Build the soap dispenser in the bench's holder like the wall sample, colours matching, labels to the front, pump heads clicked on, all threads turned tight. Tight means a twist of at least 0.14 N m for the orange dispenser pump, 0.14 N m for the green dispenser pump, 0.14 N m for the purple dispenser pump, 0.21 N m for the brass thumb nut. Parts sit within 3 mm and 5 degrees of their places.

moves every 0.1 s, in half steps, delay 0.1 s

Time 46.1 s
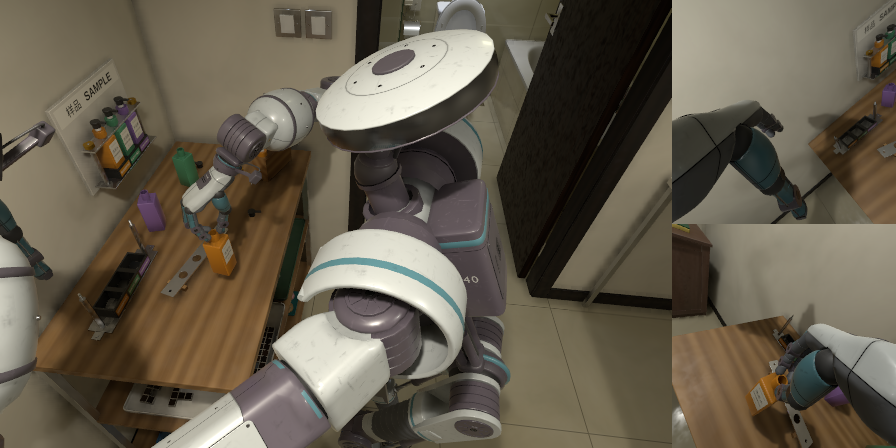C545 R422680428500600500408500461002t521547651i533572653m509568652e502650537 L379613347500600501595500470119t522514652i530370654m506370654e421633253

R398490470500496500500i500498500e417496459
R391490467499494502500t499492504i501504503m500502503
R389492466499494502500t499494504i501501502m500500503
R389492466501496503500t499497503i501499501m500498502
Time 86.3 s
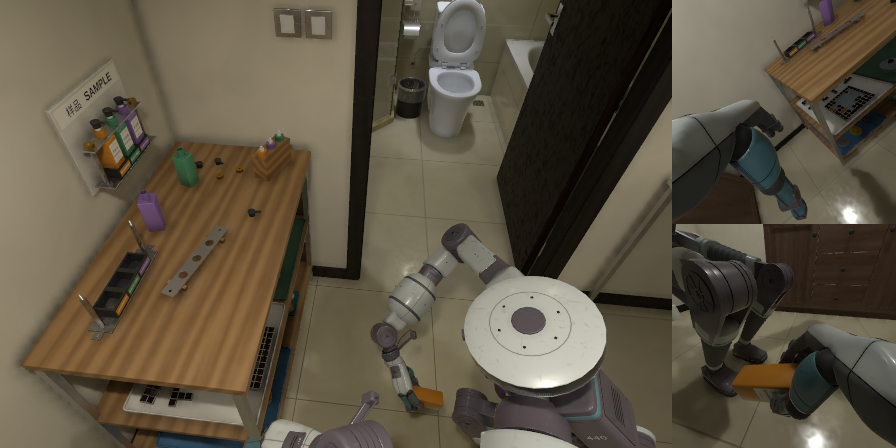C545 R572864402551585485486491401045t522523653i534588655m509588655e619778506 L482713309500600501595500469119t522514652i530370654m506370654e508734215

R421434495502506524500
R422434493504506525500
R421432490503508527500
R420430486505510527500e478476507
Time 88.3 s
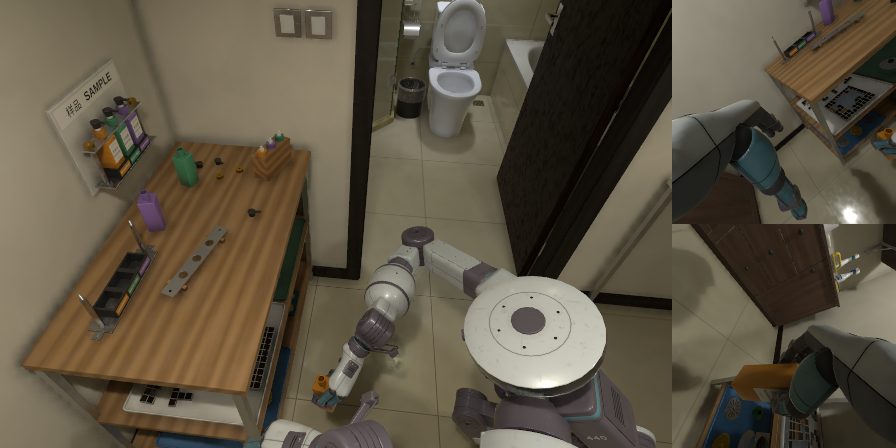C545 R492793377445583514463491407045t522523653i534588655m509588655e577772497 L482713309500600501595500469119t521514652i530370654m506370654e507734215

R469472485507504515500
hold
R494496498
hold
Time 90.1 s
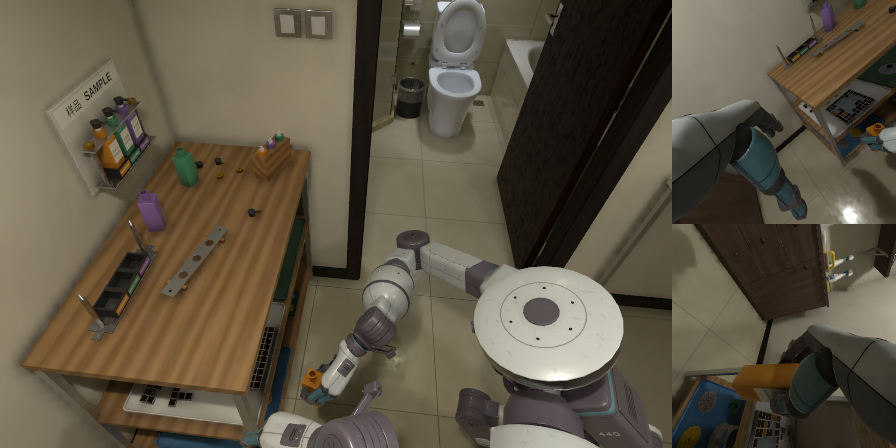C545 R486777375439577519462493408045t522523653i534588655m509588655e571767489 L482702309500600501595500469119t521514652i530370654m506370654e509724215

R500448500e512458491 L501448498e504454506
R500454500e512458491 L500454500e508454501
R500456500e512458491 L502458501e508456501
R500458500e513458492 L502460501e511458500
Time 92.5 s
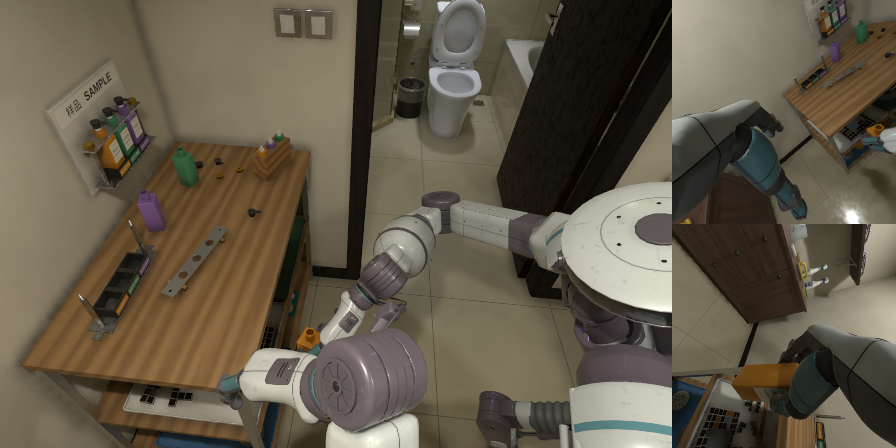C545 R486723375438576519462492408045t523523653i534589655m508588655e584715482 L482648309500600501595501469119t521514652i530370654m506370654e517672217

R500460500e504460495 L498460499e503462503
R500458500e504460495 L500458500e503460503
R499458502e504460495 L500458500e504460501
R499458502e504460495 L500458500e503460503
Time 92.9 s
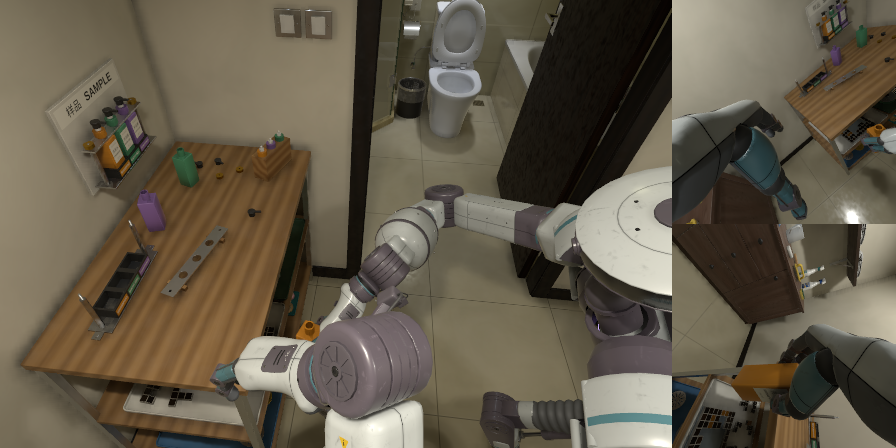C545 R486716375438576519462492408045t522523653i534588655m508588655e585708481 L482640309500600501595501469119t521514652i530370654m506370654e518665217

R500458500e504460495 L500458500e503460503
R498454499e502456494 L500454500e501458504
R500454500e501456496 L500454500e501456504
R500458500e503460497 L500458500e503460503
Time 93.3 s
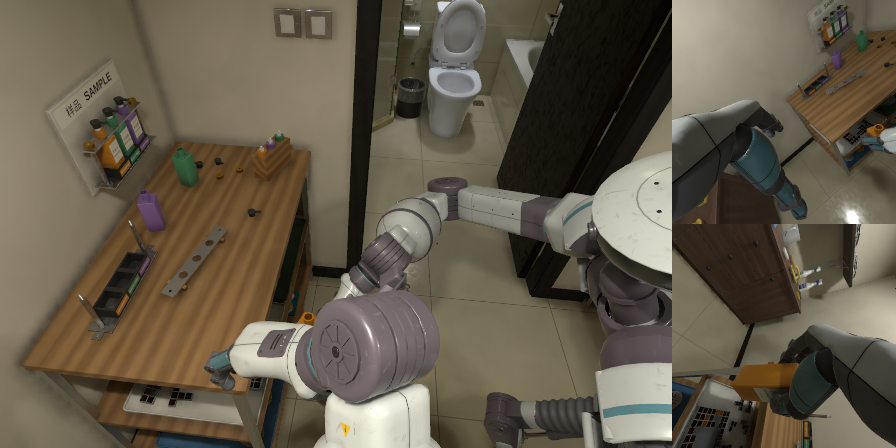C545 R486706375438576519462492408045t522523653i534588655m508588655e586697480 L482630309500600501595501469119t521514652i530370654m506370654e519655218

R502458501e504462495 L500458500e503460503
R500458500e504460495 L500458500e504460501
R500458500e504458495 L500460500e504460501
R500460500e504460495 L500460500e503460503
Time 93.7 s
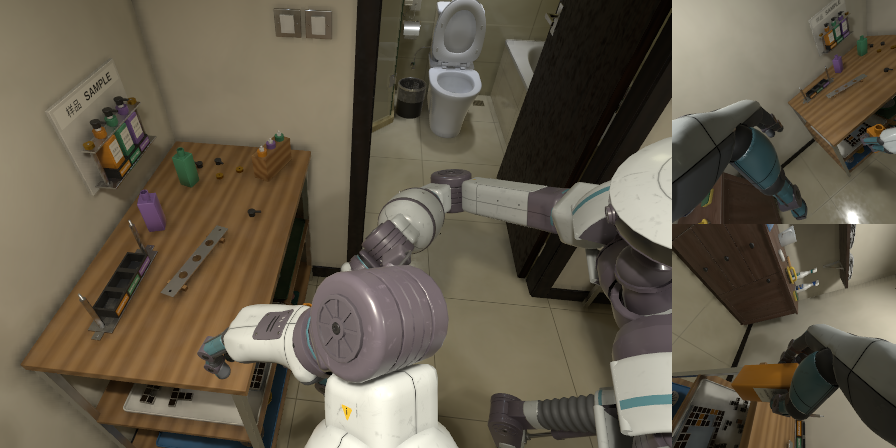C545 R486698375438576519462492408045t522523653i534588655m508588655e586692480 L482623309500600501595501469119t521514652i530370654m506370654e519649219

R500462500e506462494 L500460500e503462503
R500466500e508462495 L500464500e506464500
R500472500e511464493 L500472500e510466495
R500478500e511472493 L500480500e510474497
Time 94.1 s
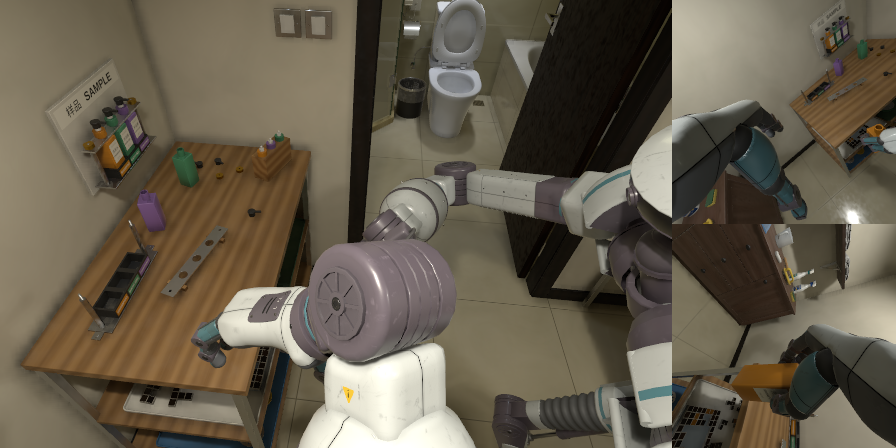C545 R486691375438576519462492408045t522523653i534588655m508588655e588684479 L482615309500600501595501469119t522514652i530370654m506370654e520641219

R503486499e507486492 L500488500e504484501
Re504496495 L497496501
R500500500501500498500
hold
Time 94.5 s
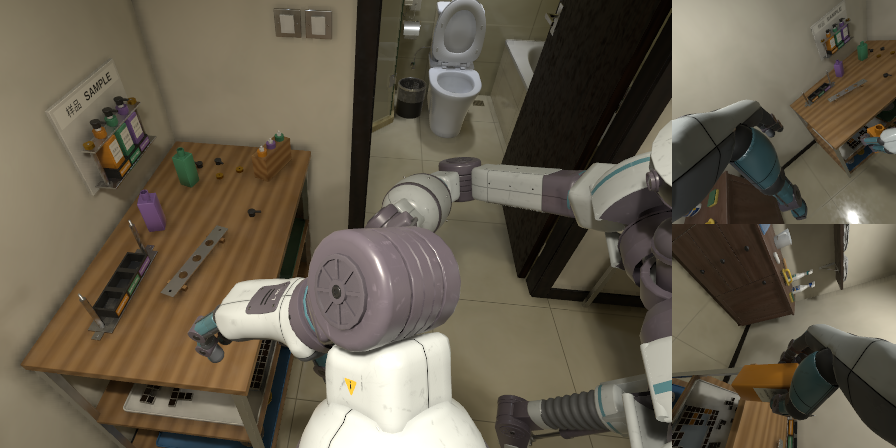C545 R486688375438577519462492408045t522523653i534588655m508588655e590680478 L482613309500600501595501469119t522514652i530370654m506370654e521638219

L501498498498500499500
hold
L502496501500500500500
B501500500
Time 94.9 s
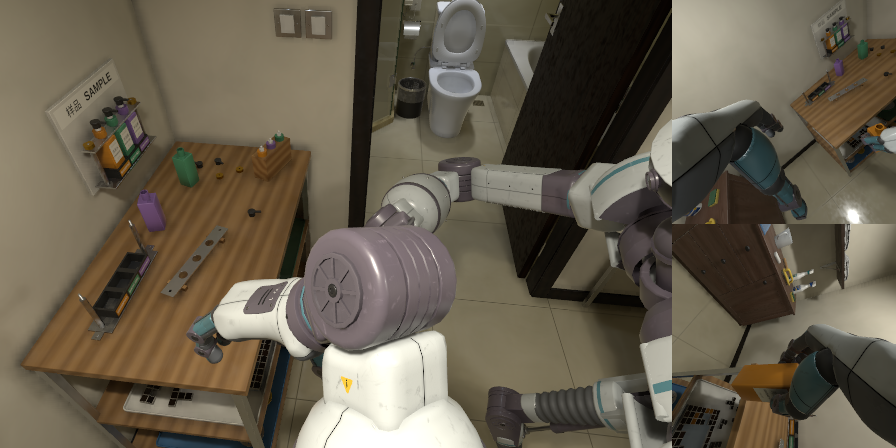C545 R486688375439577519462493408045t522523653i534588655m508588655e589680478 L481613309500600500595500469119t522514652i530370654m506370654e521638219

B506500501
B516499503
B527498505
L490504503 B539497507
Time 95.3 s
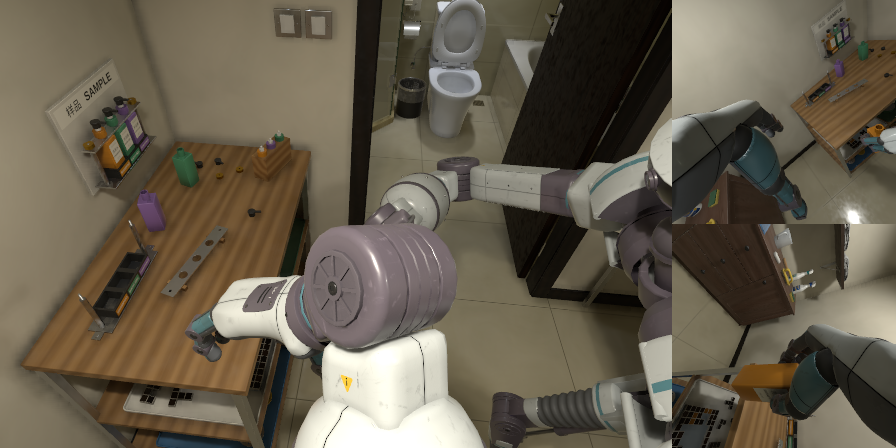C545 R485688375439577519462493408045t522523653i534588655m508588655e587680478 L481612309500600501595501470119t522514652i530370654m506370654e519637219

B549497508
B557497510
B563497511
B569497512
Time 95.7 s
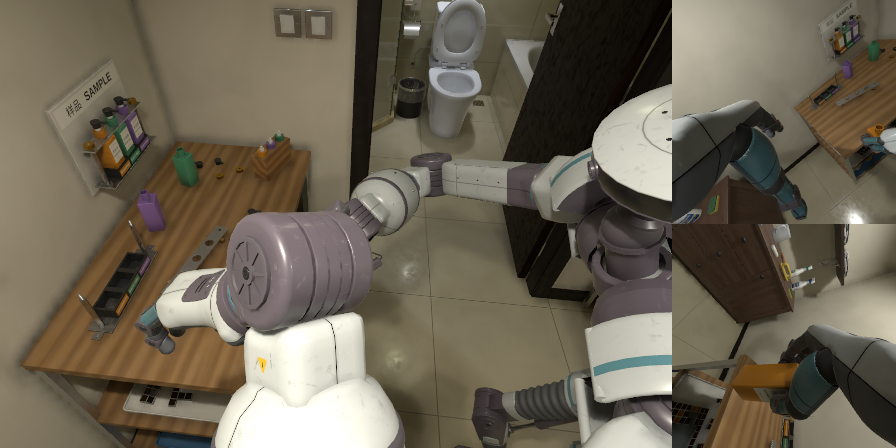C545 R466688379438577518464493407045t522523653i534588655m508588655e567680484 L463612312500600501596501472119t522514652i530370654m506370654e505638223

B572496513
B574496513
B573496513
B571496512
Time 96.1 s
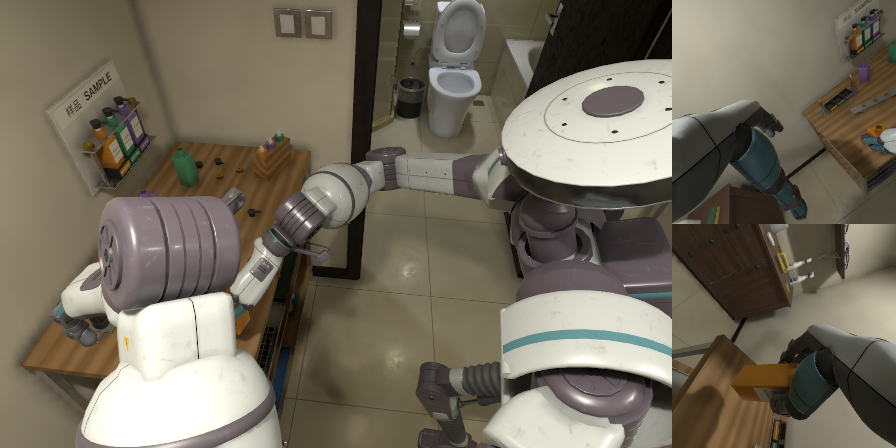C545 R438688382438577516467493406045t522523653i534588655m508588655e535680491 L438613316500600501597500475119t521514652i530370654m506370654e483638228

B567496512
B561497511
B554497510
B545498508
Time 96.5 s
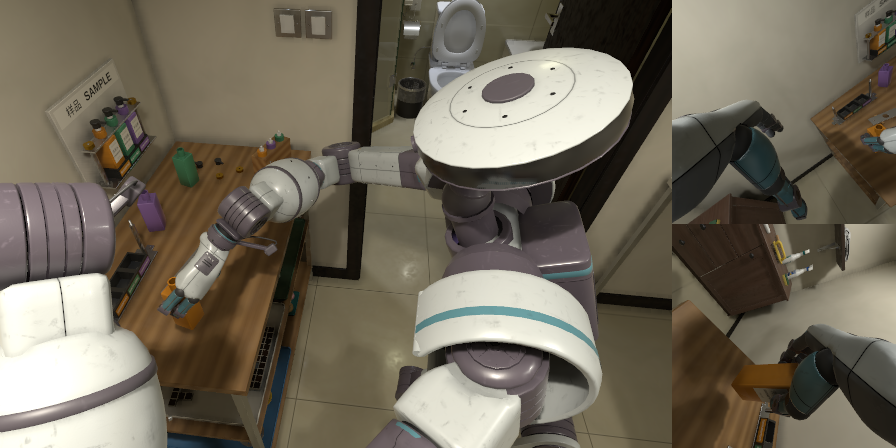C545 R411688385438577513470493405045t522523653i534588655m508588655e504680496 L412613319500600501598500478119t521514652i530370654m506370654e461637232

B535498506
B524499504
B513499502
hold
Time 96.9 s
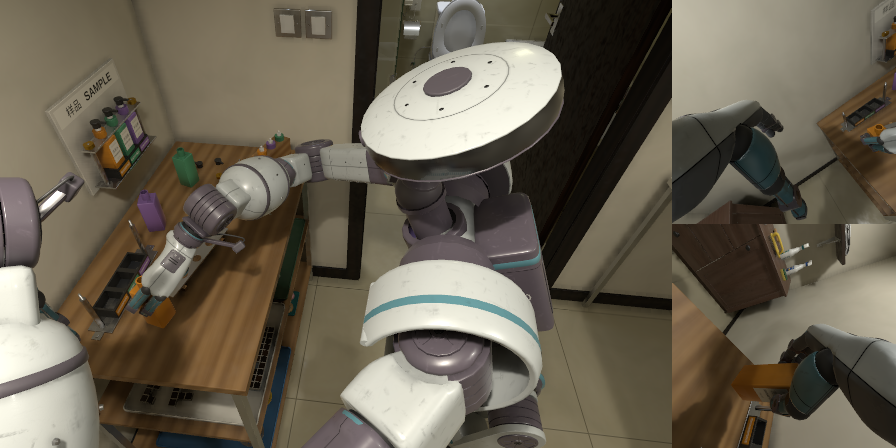C545 R395689386438577512472493404045t522523653i534588655m508588655e486680499 L398613320500600501598500480119t521514652i530370654m506370654e447637235

hold
hold
hold
hold
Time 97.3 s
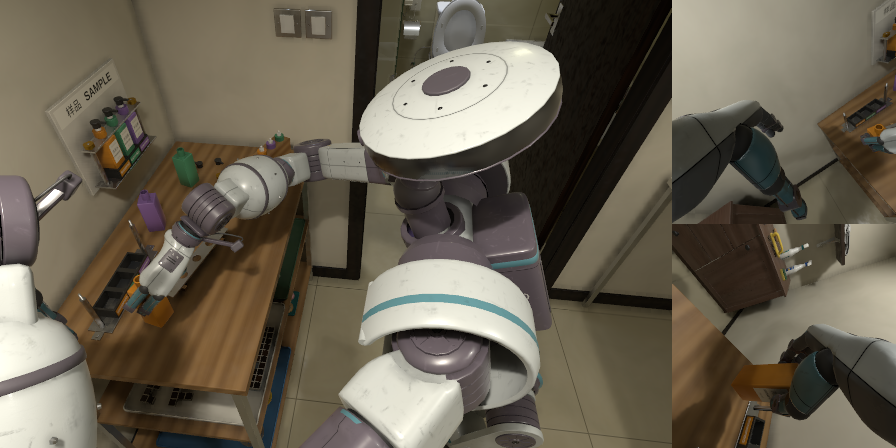C545 R396688386437577512472493404045t522523653i534588655m508588655e486680499 L399612319500600501598500480119t521514652i530370654m506370654e448637235

hold
hold
hold
hold
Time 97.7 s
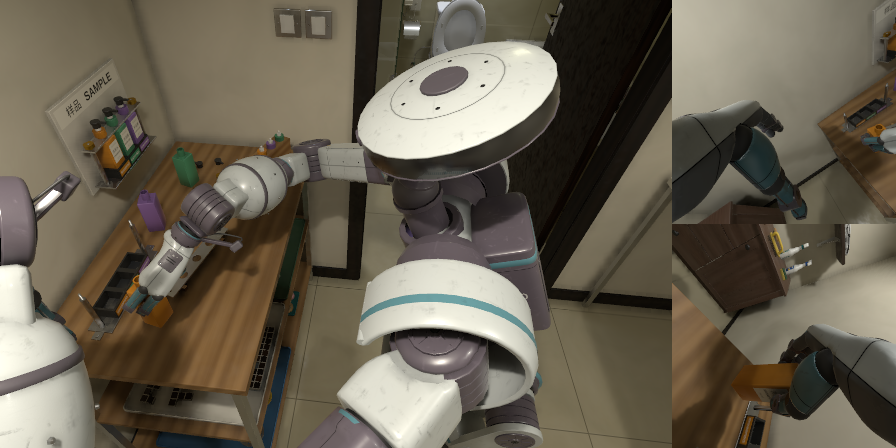C545 R395688386437577512472493404045t522523653i534588655m508588655e486680499 L398613320500600501598500480119t521514652i530370654m506370654e448637235

hold
R496482501500502500500
R490464503500508500500
R480458508500518500500
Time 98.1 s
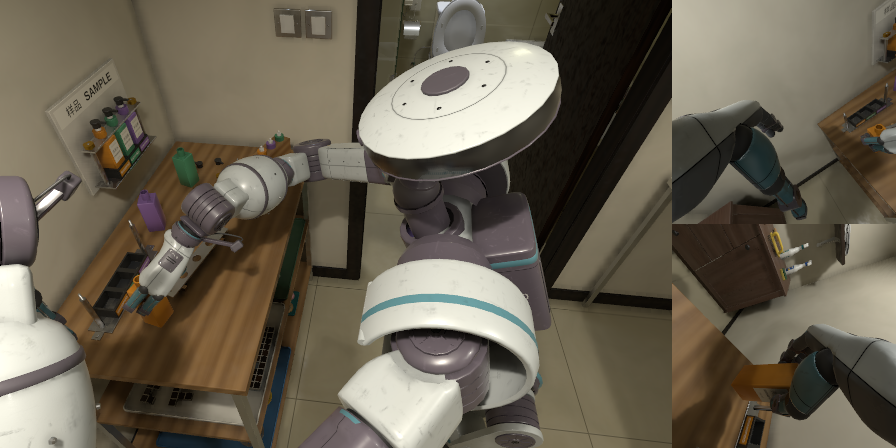C545 R395686386437577513471492405045t522523653i534588655m508588655e484679499 L398613320500600501598500480119t521514652i530370654m506370654e447637235

R471468511502528501500
R453480517502540501500
R440490519502550501500
R432500522502558501500
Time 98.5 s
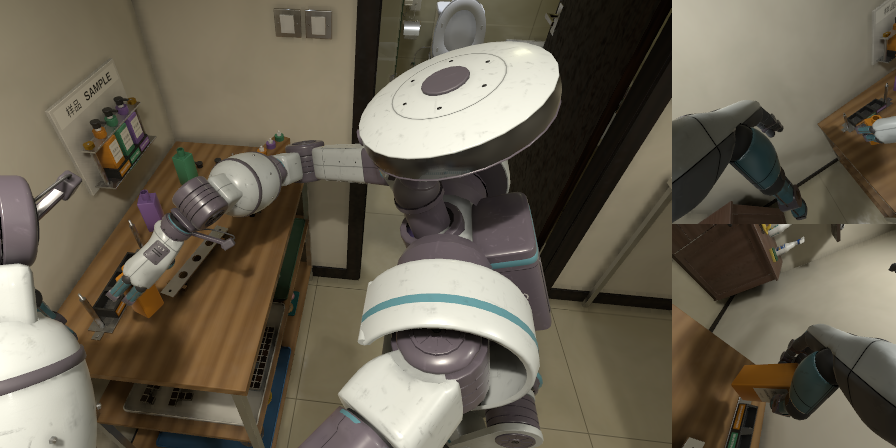C545 R388680389442577526452493413045t522523653i534588655m508588655e477679492 L398612320500600501598500480119t521514652i530370654m506370654e448637235

R430506523504560501500
R427510525504562501500
R427510527504562501500e444494425
R425510526504562501500e445488423
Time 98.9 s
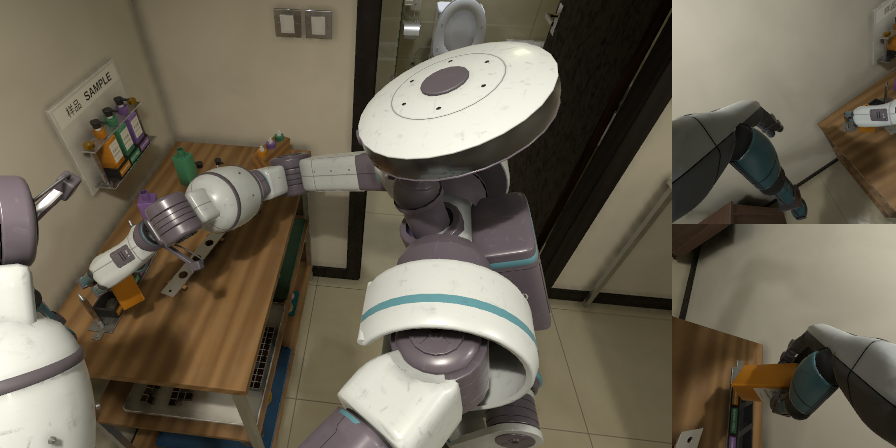C545 R376681395455577545424494435045t522523653i534588655m508588655e470681481 L398613320500600501598500480119t522514652i530370654m506370654e447637235

R424510528504562501500e446484421
R427514527504560501500
R428516527504558499500
R438520524504550499500
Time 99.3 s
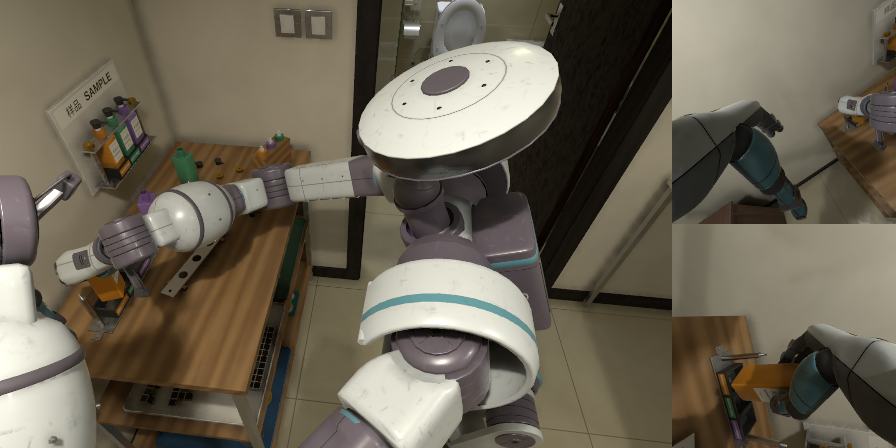C545 R361684402481576562403495477045t522523653i534588655m508588655e457678461 L398613320500600501598500480119t521514652i530370654m506370654e447637235

R448524520504540501500t499519496
R465540515504528501500
R477546511501520503500
R489548507
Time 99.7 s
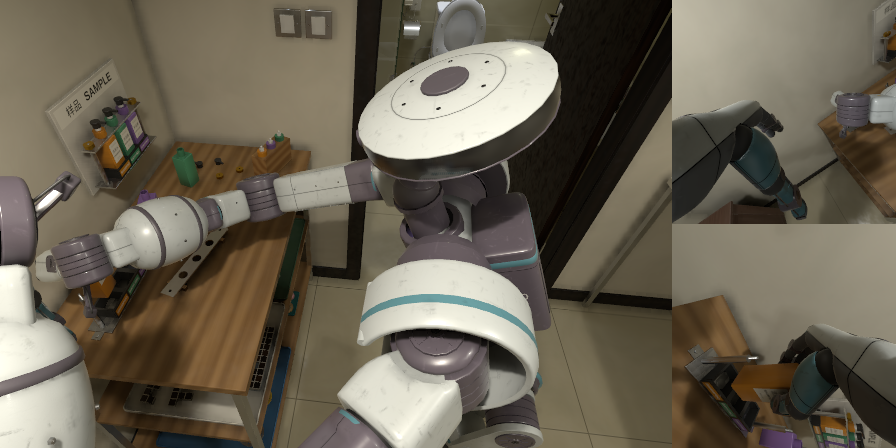C545 R353689405498575566400496501045t521523653i534588655m508588655e453676452 L398613319500600501598500480119t521514652i530370654m506370654e448637235

R495538502e505510498
R499524502
R500506500
R501502498500500500500
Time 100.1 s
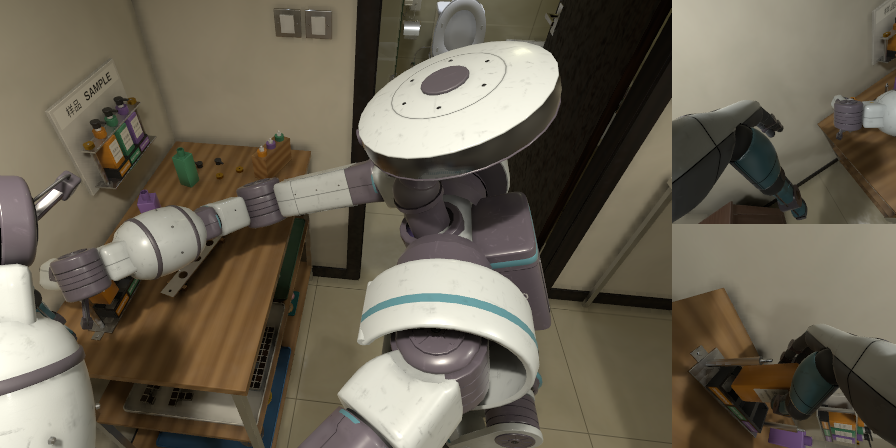C545 R351696406500575566400495506045t521523653i534588655m508588655e454679451 L398612320500600501598500480119t521514652i530370654m506370654e448637235

hold
Rt502519497m500491498
R502504501
R506512502501502504500
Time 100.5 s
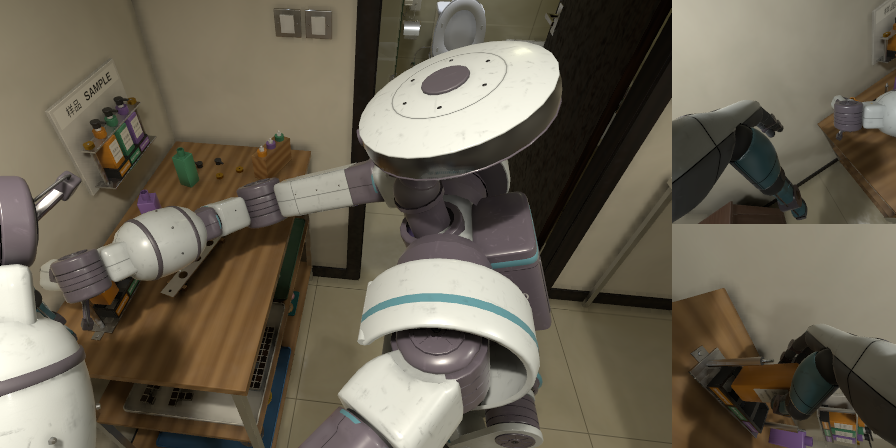C545 R351697406500575566400495506045t521523653i534588655m509588655e454679451 L398613319500600501598500480119t521514652i530370654m506370654e448637234

R506526502502502505500
R504534499502502505500
R503540499
R501540498
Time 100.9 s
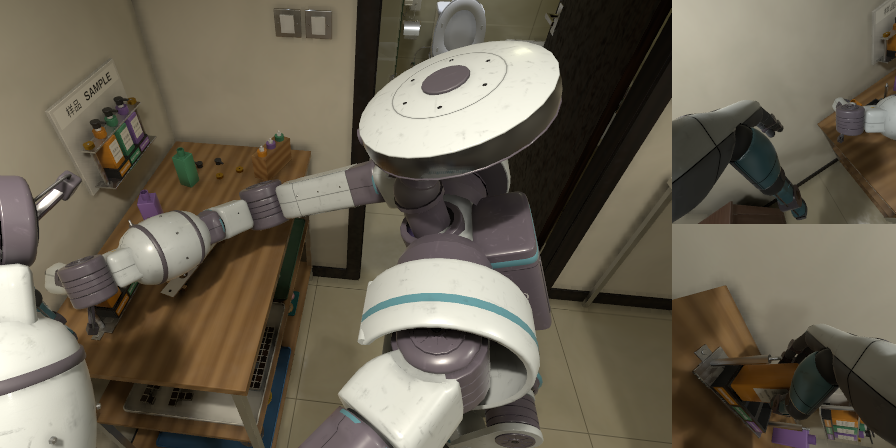C545 R352701406499574567401492507045t522523653i534588655m509588655e456681451 L398612320500600501598500480119t521514652i530370654m506370654e448637234

R500536500
R500528500
R500518500
R500508500
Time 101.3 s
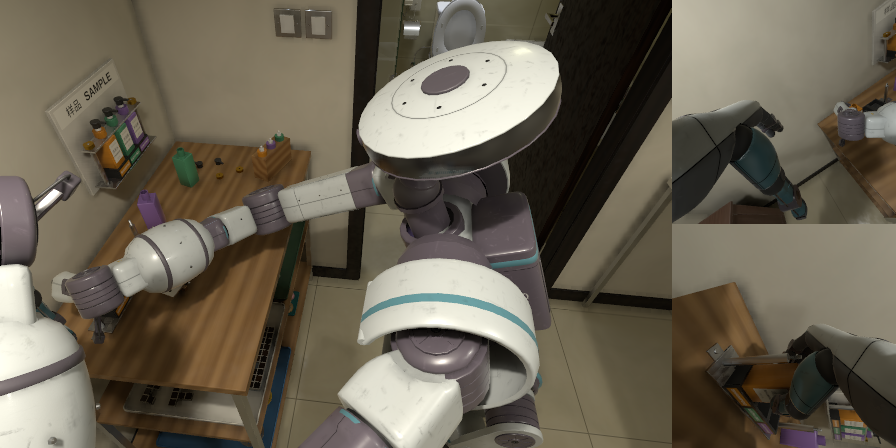C545 R352708406499574567401492507045t522523653i534588655m509588655e457685450 L398613320500600501598500480119t521514652i530370654m506370654e448637234

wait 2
Rt501510499i499496499m500495499
Rt500499500i500499500m500499500
Ri500501500m500501500
hold
Rt501500500i500501500m500501500
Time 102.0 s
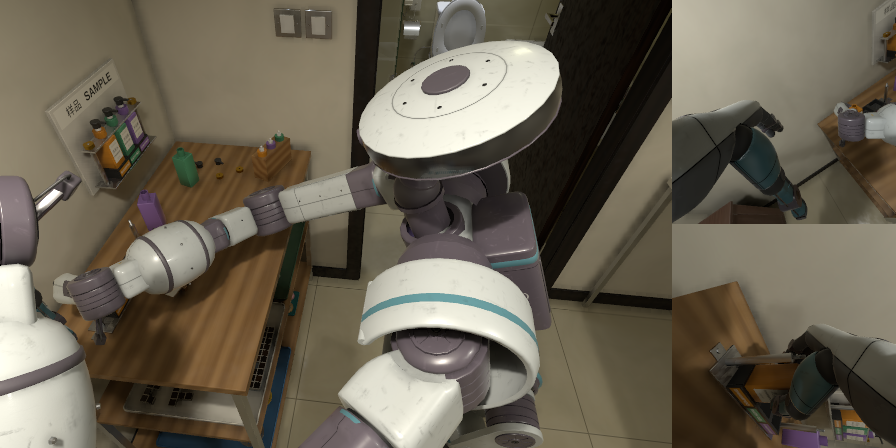C545 R352709406499574567401492507048t521521653i534589655m509590655e458685450 L398613320500600501598500480119t522514652i530370654m506370654e448637234

Rt500499500i500501500m500501500
Rt500495500i500505500m500505500
Rt500492500i500510500m500511499
Rt500491500i500511500m500512499
Rt500494500i500508500
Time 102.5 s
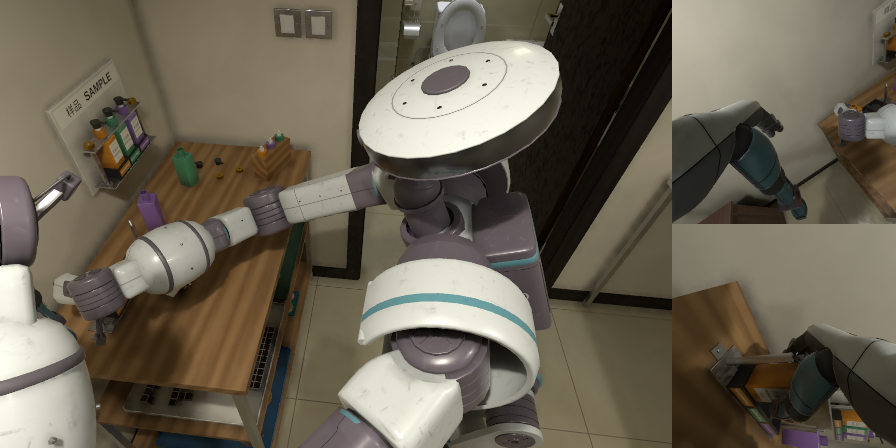C545 R352709406499574567401492507062t521515653i534597655m509598655e458685450 L398613320500600501598500480119t521514652i530370654m506370654e448637234

Rt500498500
Rt500501500
R500484500
R500456500e487478506
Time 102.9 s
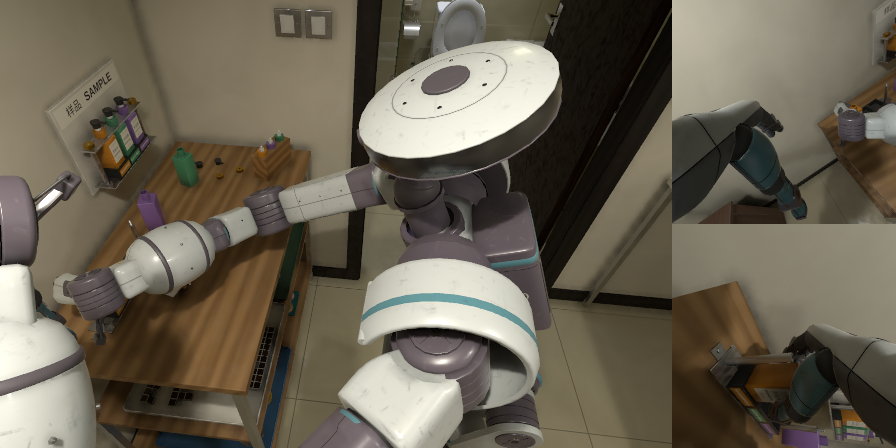C545 R352709406499574567401492507070t521512653i534603655m509604654e458685450 L398613320500600501598500480119t521514652i530370654m506370654e448637234

R500426500e480464508
R500410500e479458505
R501412504498496499500e484462509
R502428513498492499500e494472523
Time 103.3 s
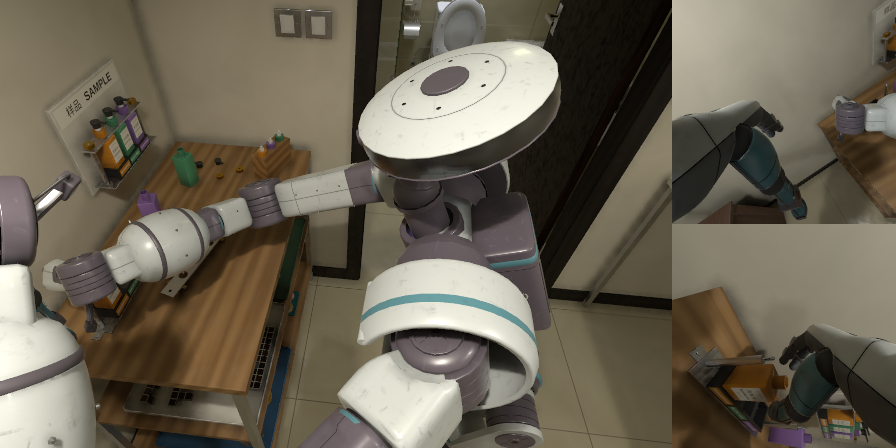C545 R352694406498574567401492507070t521513653i534603655m509604654e455680451 L398612320500600501598500480119t522514652i530370654m506370654e447637235

R504448529496482499500e508484548
R507462545494472498500e525494573
R508470565492462497500e543500599
R512482579491454497500e560504617
